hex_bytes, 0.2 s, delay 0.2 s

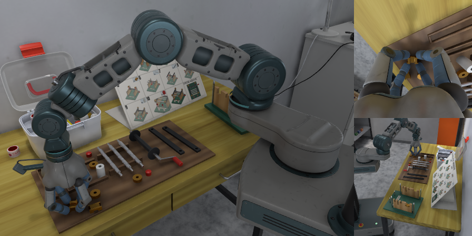R -274 598 552, 0 100 0, 54 0 84, 29, tips 0 -24 157, 24 0 157, 0 24 158, -24 0 157. Base. Camera 624, 0 52 85, 100 0 0

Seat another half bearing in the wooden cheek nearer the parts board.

7FA80377F800800800EA3800800800800800800800800800800800800800800800
